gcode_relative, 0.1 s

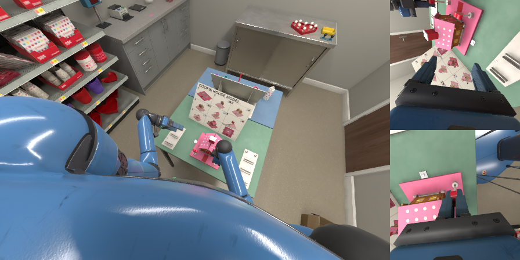R 353 -39 106, -1 0 -100, -99 17 0, 11. L 449 252 193, 22 -77 -60, 10 63 -77, 80. Base. Camera 93 21 913, 46 15 -87, 31 -95 0

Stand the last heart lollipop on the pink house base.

T1 G91 G1 X-0.1 Y0.3 Z-0.1 A0.0 B-0.3 C0.0 S0.0
